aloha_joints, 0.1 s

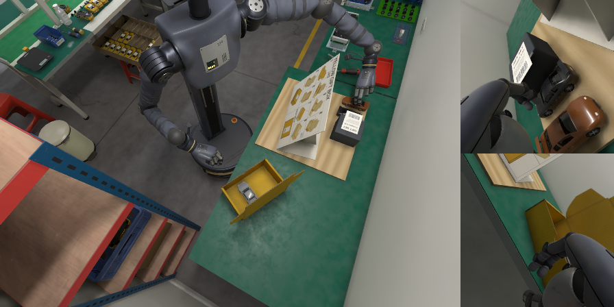R joints -26 19 12 135 47 -63 -50, 372 -231 864, 36 -3 -93, 62 75 22, 25, tips 15 27 124, 23 67 125, 6 67 125, -10 40 66, -21 40 59. L joints 64 72 -89 52 153 -55 -123, 541 568 878, 39 6 -92, -41 91 -11, 75, tips 15 -2 124, 24 -92 125, 6 -92 126, -10 -41 66, -21 -40 59. Torso joints 726. Base. Camera 759 -352 1815, -36 20 -91, 59 80 -6
[1.116, 1.256, -1.558, 0.908, 2.676, -0.966, -2.138, 0.78, 0.015, -0.002, 0.124, 0.024, -0.092, 0.125, 0.006, -0.092, 0.126, -0.010, -0.041, 0.066, -0.021, -0.040, 0.059, -0.459, 0.331, 0.205, 2.361, 0.827, -1.096, -0.875, 0.26, 0.015, 0.027, 0.124, 0.023, 0.067, 0.125, 0.006, 0.067, 0.125, -0.010, 0.040, 0.066, -0.021, 0.040, 0.059, 0.726, 0.000, 0.000, 0.000]

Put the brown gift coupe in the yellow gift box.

[1.006, 1.218, -1.457, 0.857, 2.672, -0.960, -2.172, 0.69, 0.015, -0.007, 0.124, 0.024, -0.087, 0.125, 0.006, -0.087, 0.125, -0.010, -0.041, 0.065, -0.022, -0.040, 0.059, -0.459, 0.331, 0.205, 2.362, 0.826, -1.098, -0.874, 0.26, 0.015, 0.027, 0.124, 0.023, 0.067, 0.126, 0.005, 0.067, 0.125, -0.010, 0.040, 0.066, -0.021, 0.040, 0.060, 0.726, 0.000, 0.000, 0.000]
